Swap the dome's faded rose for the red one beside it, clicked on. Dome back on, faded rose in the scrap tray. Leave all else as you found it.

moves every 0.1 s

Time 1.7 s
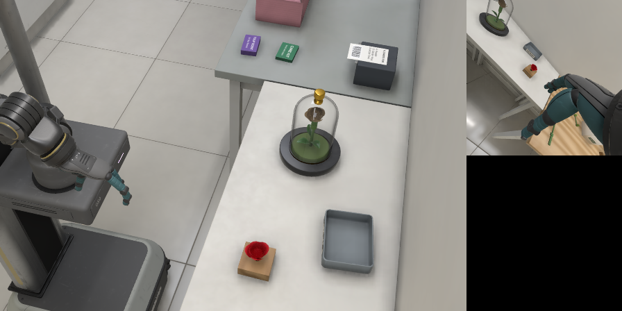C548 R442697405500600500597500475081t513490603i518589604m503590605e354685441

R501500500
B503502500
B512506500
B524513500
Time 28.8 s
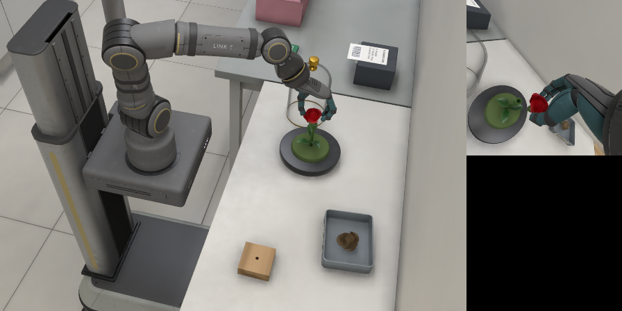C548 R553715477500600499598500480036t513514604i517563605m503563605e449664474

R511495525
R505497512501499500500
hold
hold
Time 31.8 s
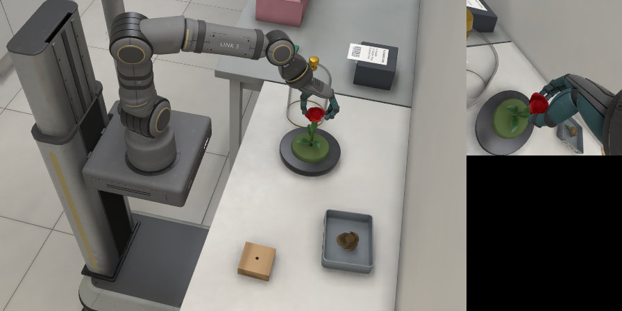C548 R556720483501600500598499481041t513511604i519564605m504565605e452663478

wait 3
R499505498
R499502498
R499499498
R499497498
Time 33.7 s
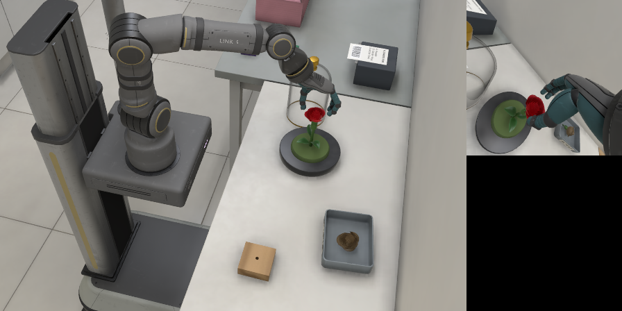C548 R556716483500600500598500481051t513507605i518570606m503570606e452663478

R501457530m500503500
R501465546t500503500i500499500m500496500
R501475560t500504500i500493500
R501481566t500505500i500492500m500495500
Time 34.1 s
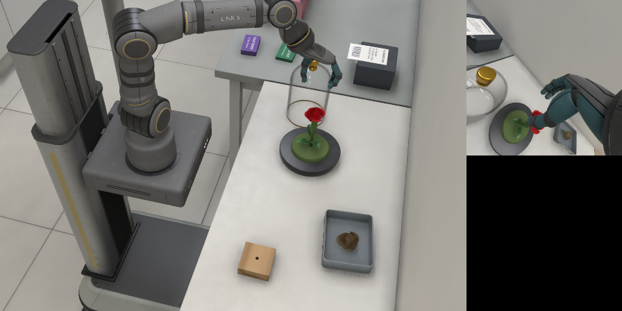C548 R557704498500600500598500481048t513508605i518569606m503569606e453662481

R501483567t500504500i500497500m500495500
R501485564t500504500i500497500
R501488553t500504500
R501492539i500496499m500498499
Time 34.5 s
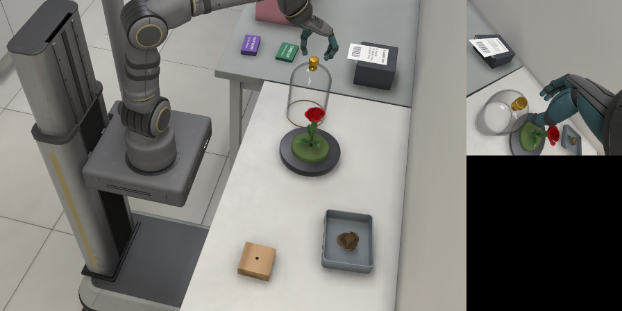C548 R557699517500600500598500481040t513513605i518565606m503565606e457662490

R501495522t500509499i500493499m500496499
Rt500501500i500501500m500500499
R500499503i500503500m500501500
hold
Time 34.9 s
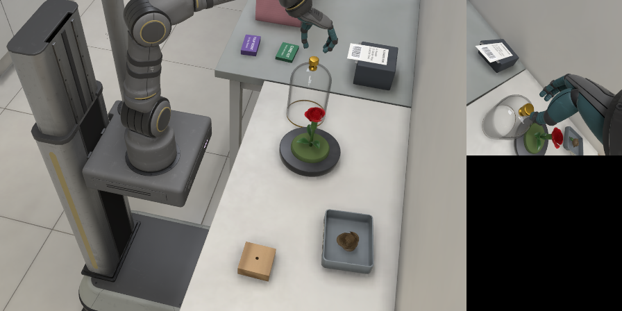C548 R557699521500600500598500481036t513515605i518564605m503564605e459662494

hold
hold
R500505499
R500512499
R500521499
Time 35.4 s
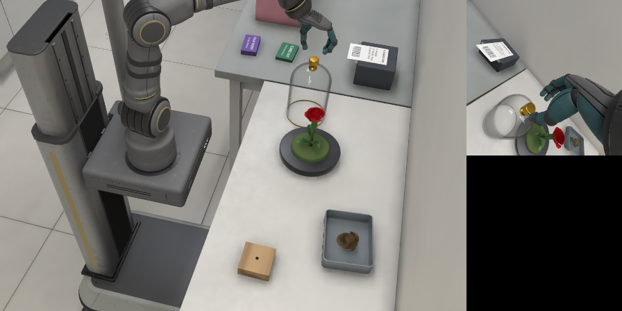C548 R557700521500600500598500481038t513514605i518565605m503564605e459662493

R500527499t500504500i500498500m500498500
R500527499t500503500i500499500m500499500
R500522499t500508499i500496500m500498500
R501514499t500501500i500499500m500500501
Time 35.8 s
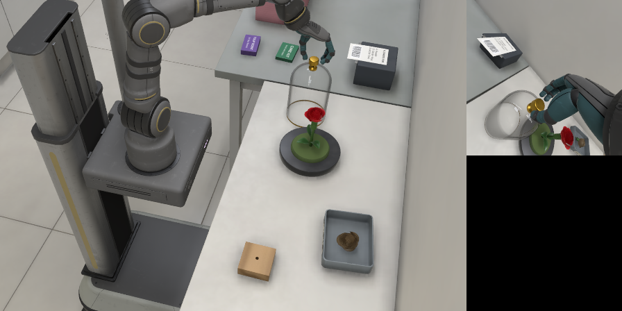C548 R557708521500600500598500481030t513520604i518562605m503563605e458662493

Rt500505499i500497500m500498500
R501503499t500498500i500499500
Rt500501500i500498500m500497500
Rt500503500i500495500m500495500
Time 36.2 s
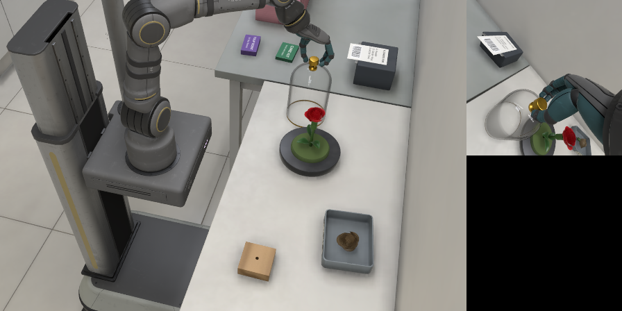C548 R557710521500600500598500481028t513520604i518561605m503561605e458662493

Rm500495500
Rt500503500i500495500m500495500
Rt500498500m500495500
Rt499500500i500499500m500499500
Rt500506499i500497499m500499499
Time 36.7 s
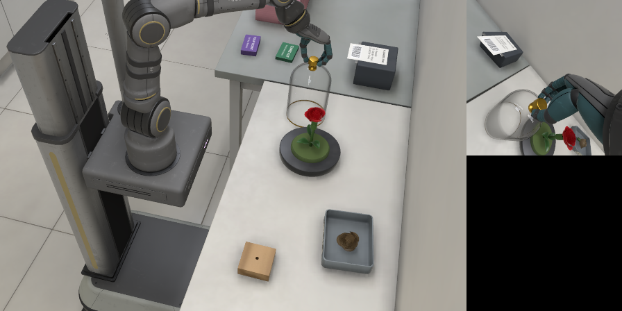C548 R557710521500600500598500481022t513521604i518556605m503555606e458662493

Rt501513497i500494498m500498498
Rt501514496i500492497m500496498
hold
Ri499492498
R500499499m500495499
hold
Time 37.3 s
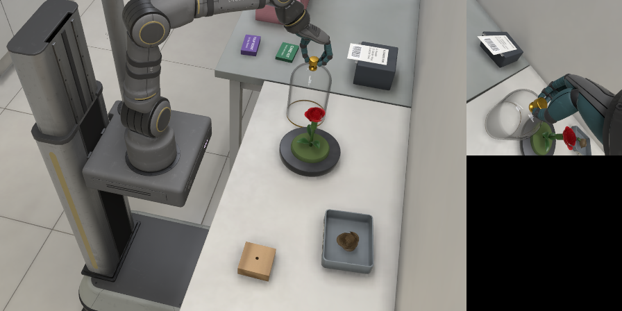C548 R557710521500600500598500481019t513524604i518556605m503555605e458662493

hold
hold
R500494499
R500487499
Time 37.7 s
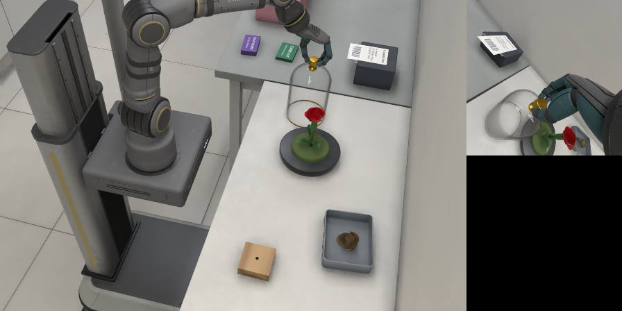C548 R557710521500600500598500481019t513524604i518556605m503555605e458662493

R500473499
R500460497
R500445494
R500434489
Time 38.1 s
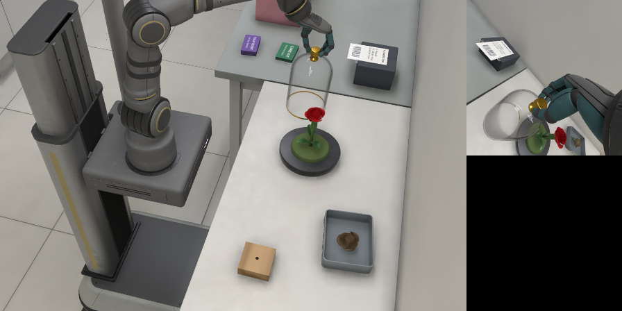C548 R557700521500600500598500481019t513524604i517556605m503555605e459662493

R500427484
R500426478
R499430470e518505519
R499438460
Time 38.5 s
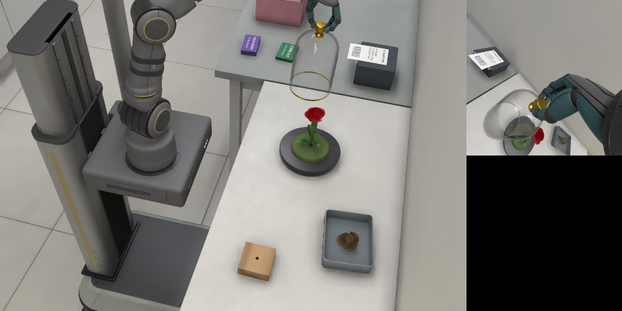C548 R557678515500600500598500481019t513524604i517556605m503555605e462663497

R498454447
R498471436
R498486431
R499494434
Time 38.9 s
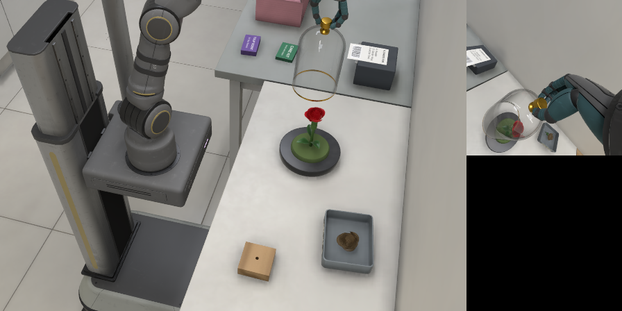C548 R557666500500600500598500481019t513524604i517556605m503555605e466664497

R499498447
R499499462
R500500478
R500499489
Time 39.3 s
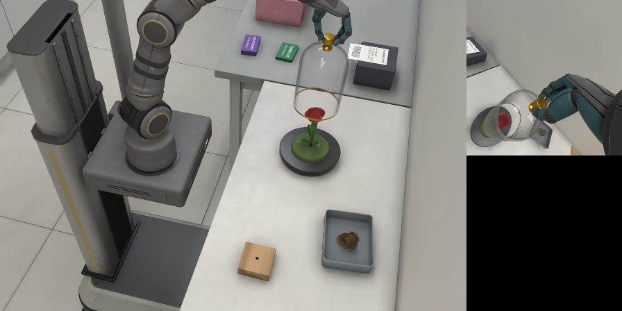C548 R556666484500600500598500481019t513524604i517556605m503555605e466664494

hold
hold
hold
R500508499
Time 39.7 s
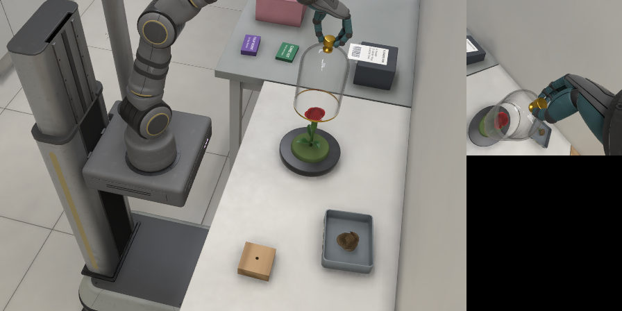C548 R556666483500600500598500481019t513524604i517556605m503555605e466664494

R501519500
R501537500
R502554500
R501566500
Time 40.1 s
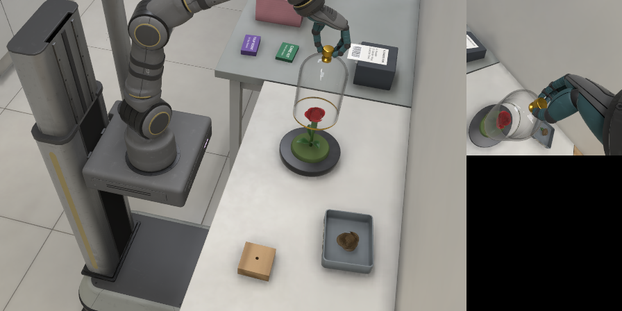C548 R556675483500600500598500481019t513524604i517556605m503555605e460662490

R501571501
R500564502
R500553501
R499539500
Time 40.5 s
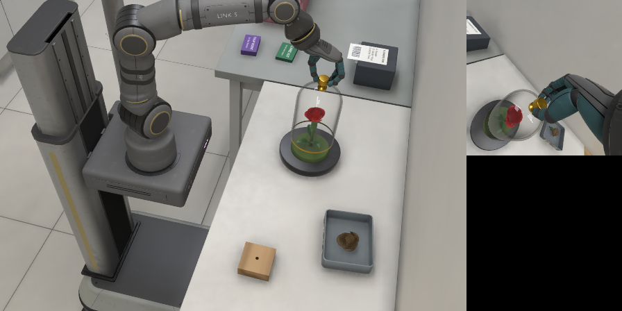C548 R557695483500600500598500481019t513524604i517556605m503555605e453662484

R499528499e496501492
R500520499
R500515499
R500510500
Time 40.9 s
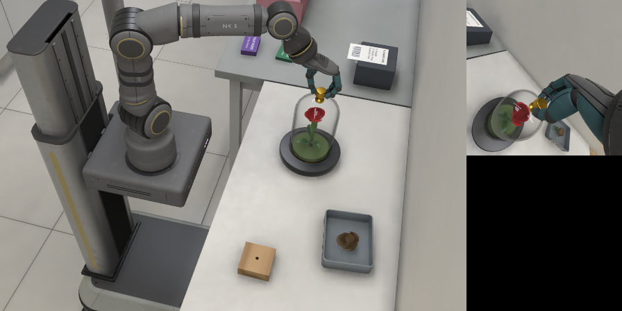C548 R556703483500600500598500481019t513524604i517556605m503555605e452662482

hold
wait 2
R501501499
hold
Rt500509498i500494499m501497499
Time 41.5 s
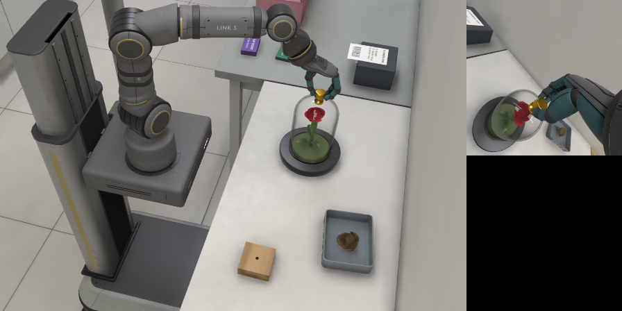C548 R556704483500600500598500481019t513523604i517555605m503555605e452662482

Rt500503500i500498500m500499500
R501500499t500499500i500501500m500501500
Rt500499500i500502500
R501498499t500499500i500502500m500502500
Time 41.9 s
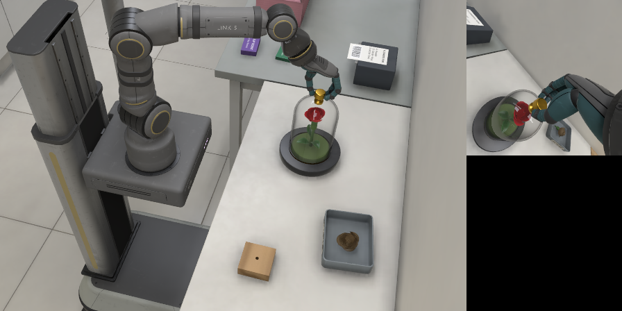C548 R556704483500600500598500481023t513521604i518557605m503556605e452662482

R501492499t500499500i500503500m500503500
R499483499t500495500i500506500m500507500
R493469500t500488500i500511500m500512500
R483459502t500481499i500515500m500515500
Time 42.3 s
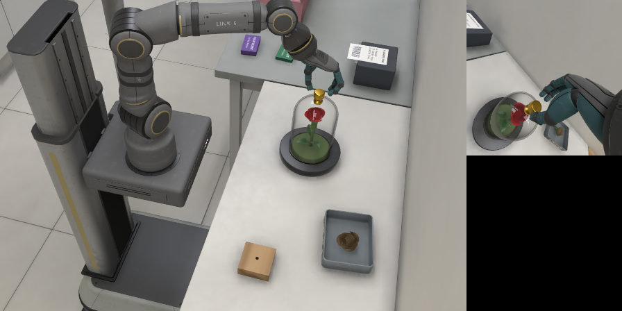C548 R556699483500600500598500481040t513513605i518565606m503566606e452662482

R467461505t500485500i500513500m500514500
R455469507t500492500
R456481507t500498500i500504500
R464488505
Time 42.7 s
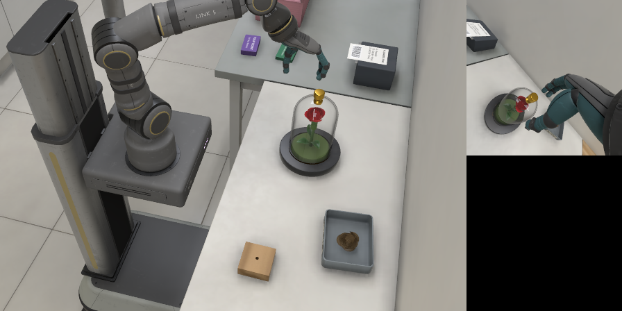C548 R543689485500600500598500481062t513502604i518576606m503577605e444664475

R478494503
hold
hold
hold
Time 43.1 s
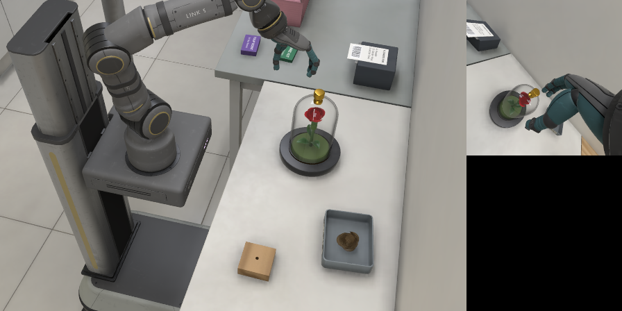C548 R539688486500600500598500481062t513502604i518577606m503577605e440665472

hold
hold
hold
hold
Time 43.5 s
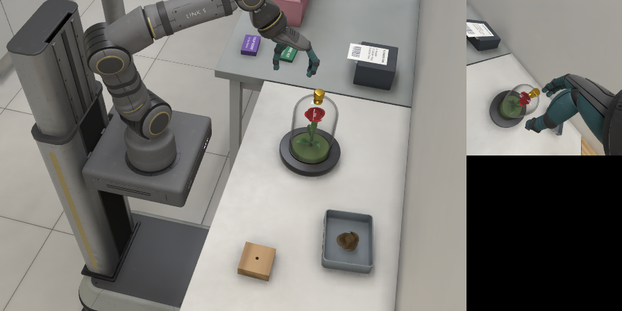C548 R539688486500600500598500481062t513502604i518577606m503577605e440665473

hold
hold
hold
hold
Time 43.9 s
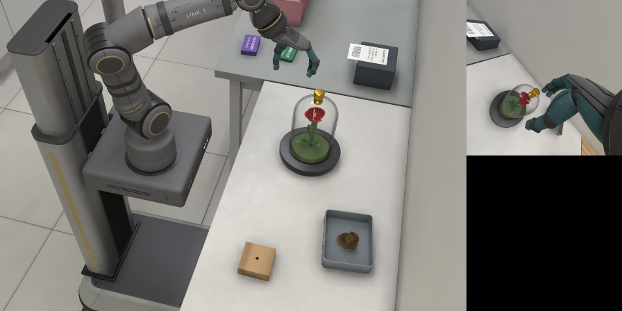C548 R539688486500600500598500481062t513502604i518577606m503577605e440665473

done
